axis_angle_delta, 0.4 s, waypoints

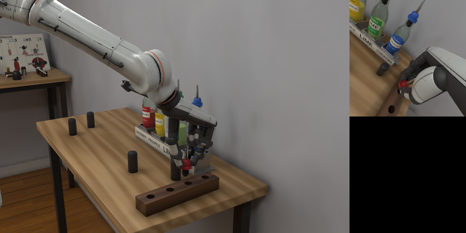R 615 -360 101, 0 0 -100, 99 13 0, 16, tips 21 45 176, 34 81 178, 8 84 178, -14 58 83, -31 58 75. Base. Camera 91 -1099 507, 53 80 -30, 83 -55 -1

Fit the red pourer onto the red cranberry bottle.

position: 1.0 8.8 4.5; rotation: -0.98 0.03 -0.19 0.4; gripper: 0.1; thumb: 0.2 1.5 -0.4; index: -0.2 -0.8 -0.3; middle: 0.0 -0.7 -0.3; ring: 0.0 0.2 -0.3; little: 0.0 0.1 -0.2
base: 0.0 0.0 0.1
